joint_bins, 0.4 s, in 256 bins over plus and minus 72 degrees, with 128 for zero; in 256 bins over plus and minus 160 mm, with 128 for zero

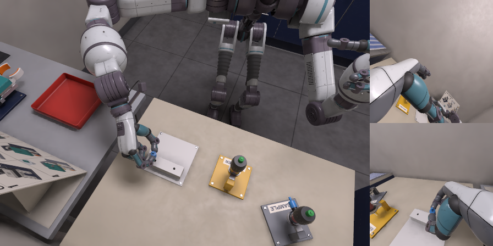R joints 129 73 -91 99 98 -39 43, 827 -356 75, 10 62 -78, 99 -13 2, 3, tips 24 40 133, 27 73 135, 9 54 80. L joints 80 16 9 133 66 -85 86, 629 113 362, 8 -100 -5, -99 -8 -6, 119, tips 21 13 152, 30 -130 154, 6 -130 154. Torso joints 270. Camera 1098 -239 744, -52 -5 -85, -12 99 2

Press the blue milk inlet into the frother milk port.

128 128 129 128 128 127 128 0 128 128 128 128 128 128 128 129 127 128 128 128 128 128 128 128 255 128 128 128 128 128 128 128 128 128 128
